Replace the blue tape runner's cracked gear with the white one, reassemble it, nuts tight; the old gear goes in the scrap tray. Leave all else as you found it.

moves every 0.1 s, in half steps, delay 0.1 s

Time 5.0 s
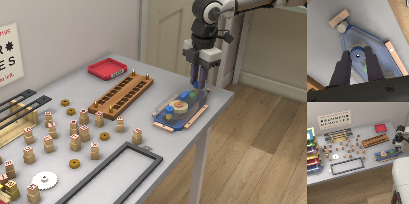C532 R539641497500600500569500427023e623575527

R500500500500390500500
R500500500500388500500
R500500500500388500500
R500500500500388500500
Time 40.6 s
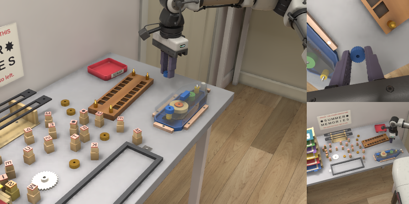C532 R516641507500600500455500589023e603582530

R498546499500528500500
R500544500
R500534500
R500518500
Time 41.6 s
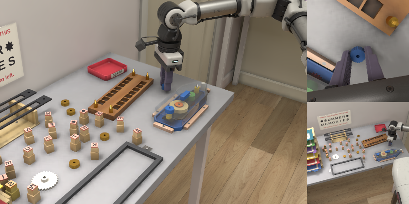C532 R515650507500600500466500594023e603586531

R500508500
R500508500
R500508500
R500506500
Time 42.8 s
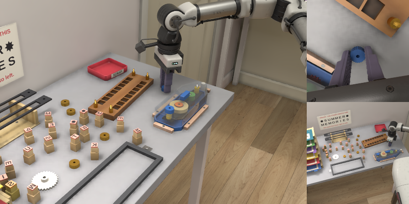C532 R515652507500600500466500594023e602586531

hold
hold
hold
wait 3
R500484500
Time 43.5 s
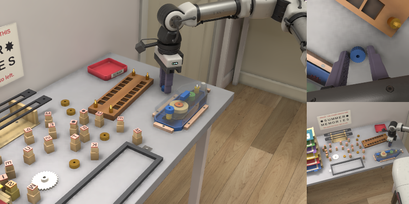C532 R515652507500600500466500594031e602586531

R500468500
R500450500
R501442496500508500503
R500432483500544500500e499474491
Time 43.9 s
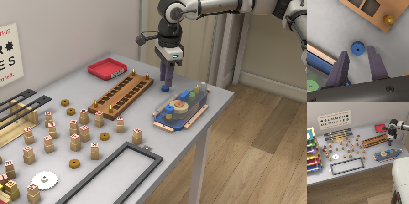C532 R515643507500600500468500595031e603582530

R501430464500586500500e494472489
R500444438500612500500e488454480
R502466417500620500500e486436471
R504484407500622500500e481432465
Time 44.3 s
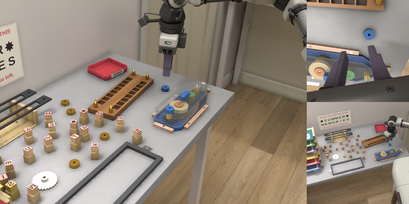C532 R516632496500600500536500593034e601573526

R503494405498622499500
R503498409497618501500e474454468
R502500413497612501500e469478480
R502504417498608499500e465492486
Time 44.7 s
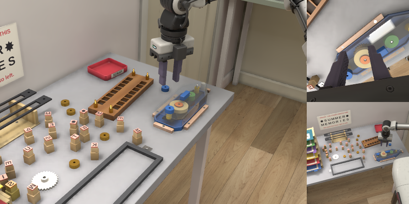C532 R516631475500600500596500528034e596563519

R502508417498606499500e458496486
R503514426500598500500e458508492
R502522445500582500500e458534507
R502524467498558499500e466546515
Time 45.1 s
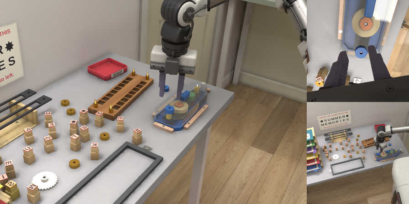C532 R517634462500600501596500471034e588565518

Re482532512
R500504496500508500500
hold
hold
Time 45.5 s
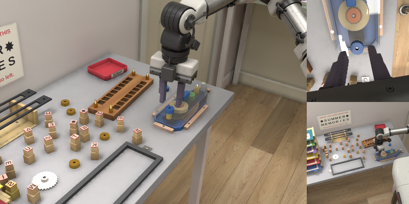C532 R517636460500600500591500459034e585569519

R500514504500514500500e500520511
R500528504500526500500e494534515
R501530503500522500500e493532512
R500522500
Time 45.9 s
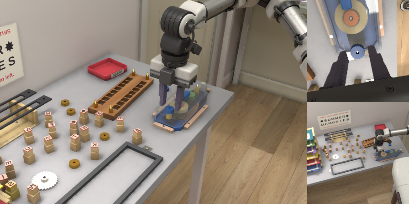C532 R517640461500600500585500448034e584573521

R500512500
hold
hold
R500500500500500500483
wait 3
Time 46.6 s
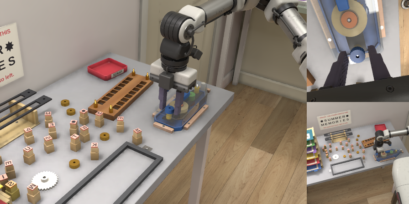C532 R517641461500600500585500448034e584574522

hold
hold
hold
hold
R500500500500456500490
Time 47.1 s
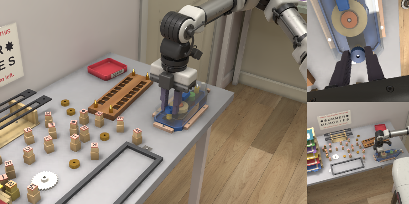C532 R517641461500600500585500448023e584574522

R500500500500412500500
R498500499500388500500
R500500500500388500500
R500500500500388500500e489546513
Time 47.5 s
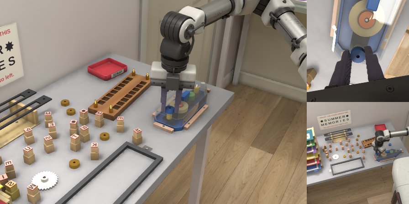C532 R517641461500600500599500513023e582581524

R500500500500388500500
R500500500500388500500
R500500500500388500500
R500500500500388500500
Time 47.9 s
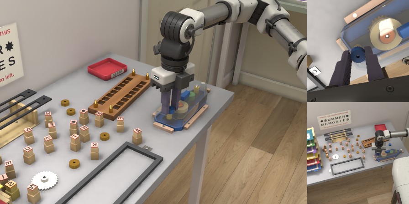C532 R517641461500600500552500585023e580589526

R500500500500388500500e492538505
R500500500500388500500
R500500500500388500500
R500500500502388501500e497508501
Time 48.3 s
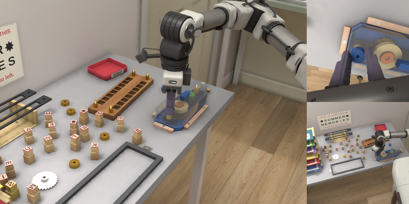C532 R517641461500600500476500597023e578596526

R502500501502388501500e504494501
R502500501502388501500
R502500501502386501500e496508499
R499500502502386501500e501492498
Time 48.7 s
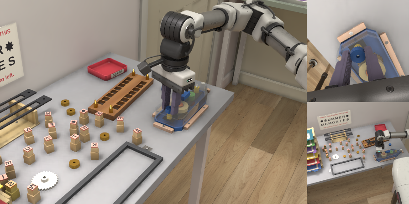C532 R517641461500600500414500551023e578597526

R499500502502388501500
R499502502500388500500
R499502502500388500500e504494501
R499500502501388503500
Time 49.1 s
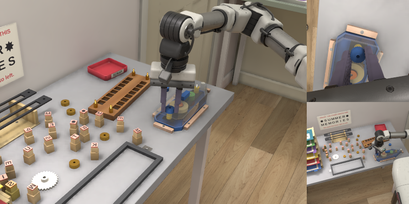C532 R517641461501600500401501485023e578597526

R502500501501388503500
R500502500499388502500e502502501
R500502500500388500500e504486500
R500502500500388500500
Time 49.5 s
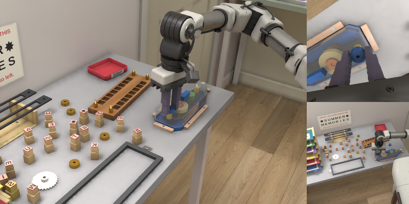C532 R517641461500600500441500419023e578596526

R500502500500386500500e499510502
R500502500500386500500e504492501
R500502500500388500500
R500502500499388502500
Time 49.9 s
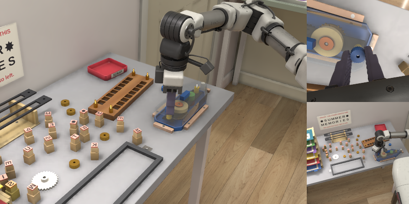C532 R517641461500600500516500401023e578596526

R500502500500394500510
R500502500500432500500
R500502500500472500500
hold
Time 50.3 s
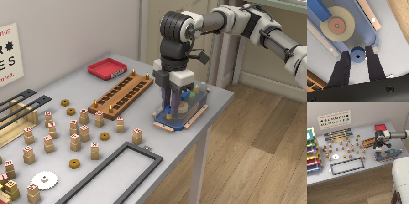C532 R517641461500600500562500421033e577600526

R500500500500508500500
R500498500500544500500
R500498500500584500500
R498500499500608500500
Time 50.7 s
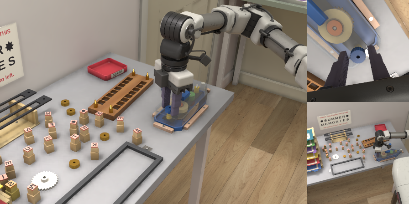C532 R517641461500600500537500407033e578598526

R500500500500612500500
R500500500500612500500
R500498500500612500500
R500500500499612502500
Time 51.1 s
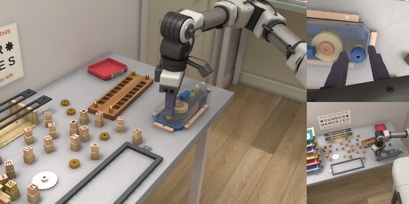C532 R517641461500600500451500413033e579591526

R500500500499612502500
R500500500498612499500
R498500499498612499500e510458491
R500500500500612500500
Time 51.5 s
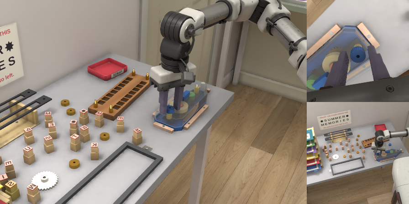C532 R517641461500600500407500464033e581584525

R500498500500612500500e507478494
R500500500500612500500e501496498
R500500500498612499500e502500501
R500500500500612500500e499504502
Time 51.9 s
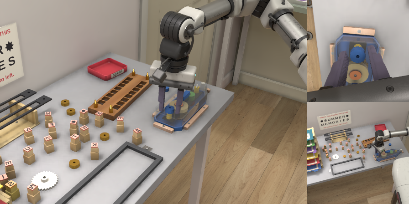C532 R517641461500600500409500540033e582580524

R500500500500614500500
R500502500500612500500e499510504
R500500500500612500500e501504503
R500500500499612502500e502500501
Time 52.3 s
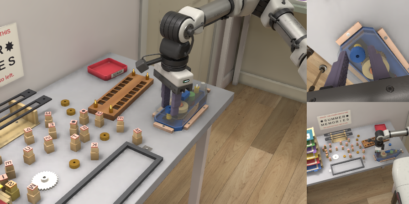C532 R517641461500600500464500593033e582581524

R500500500500612500500e500498500
R500500500500612500500e501494498
R500500500500612500500e497506501
R500500500500612500500e500500500
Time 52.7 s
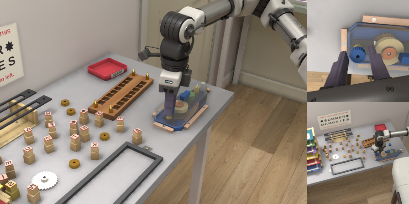C532 R517641461500600500541500591033e582581524

R501500498498612499500e499506502
R500500500498612499500e500502500
R500500500500612500500e503488497
R500500500500614500500e500500500
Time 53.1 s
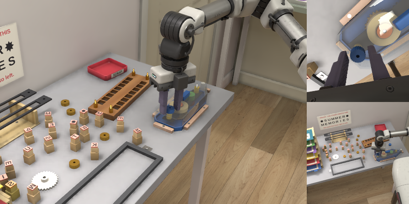C532 R517641461500600500594500535033e582580524

R500500500500614500500e500500500
R500500500498612499500
R500500500500604500500
R500498500500568500500
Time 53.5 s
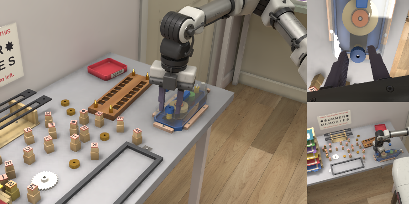C532 R517641461500600500591500459033e583577523

R500500500500528500500
hold
R500500500500500500484
hold
hold
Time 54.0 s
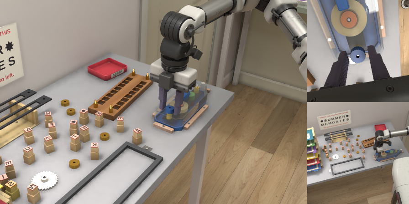C532 R517641461500600500585500448033e584575522

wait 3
R500500500500500500492
hold
hold
R500500500500456500500
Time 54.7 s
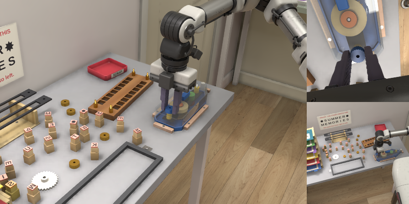C532 R517641461500600500586500449023e584575522

R500500500500412500500e490540513
R500500500500388500500
R500500500500388500500
R500500500500388500500
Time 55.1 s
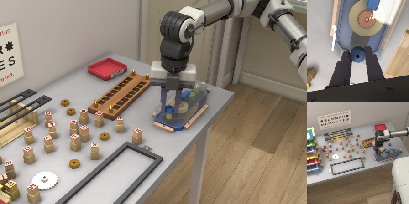C532 R517641461500600500599500514023e582583524

R500500500500388500500
R500500500502388501500e489540506
R500500500502388501500
R500502500500388500500
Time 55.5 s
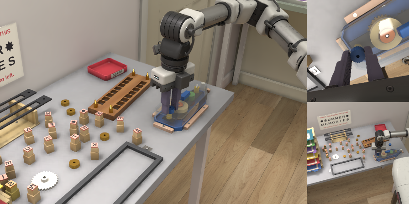C532 R517641461500600500560500580023e580591526

R500502500500388500500
R500502500500388500500
R500502500500388500500
R500502500500388500500e500500500
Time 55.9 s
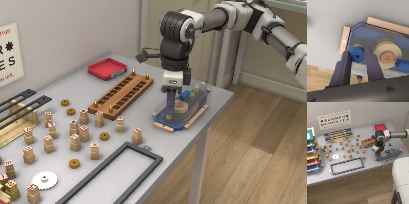C532 R517641461500600500486500599023e578597526

R500502500500386500500
R500502500500386500500
R500502500500388500500e504494501
R500502500502388501500
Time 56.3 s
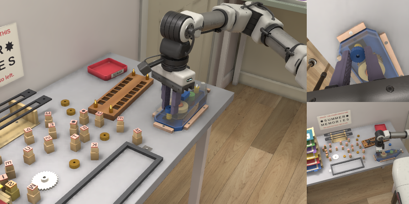C532 R517641461500600500419500559023e578597526

R500502500502388501500
R500502500500388500500e500502500
R500502500500388500500e507490503
R500502500500388500500
